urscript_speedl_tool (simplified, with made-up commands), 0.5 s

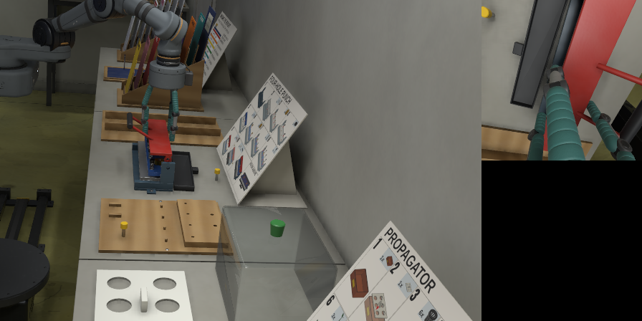R -151 641 1865, 0 100 1, -35 0 -94, 81. Base. Camera 742, 4 35 93, 99 -12 0

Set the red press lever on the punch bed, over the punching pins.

speedl(in_tool([0.000, -0.002, 0.031, 0.00, 0.01, 0.00]), a=5)
rq_move(112)
set_base([0.000, 0.000, 0.000])
